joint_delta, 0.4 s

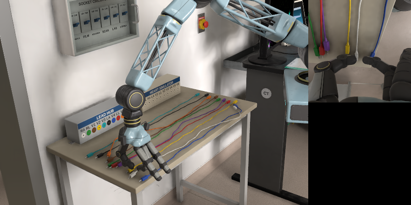R joints -7 56 28 94 -31 37 -113, 695 342 29, -2 9 -100, -95 32 5, 15, tips 0 -20 158, 30 122 159, 0 17 160, -30 122 159. Torso joints 569. Base. Camera 260 1490 799, 27 -88 -38, -96 -27 -6

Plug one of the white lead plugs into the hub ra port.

R500503500499499499499501t500500500i500503497m500500500r500503497 B500500500
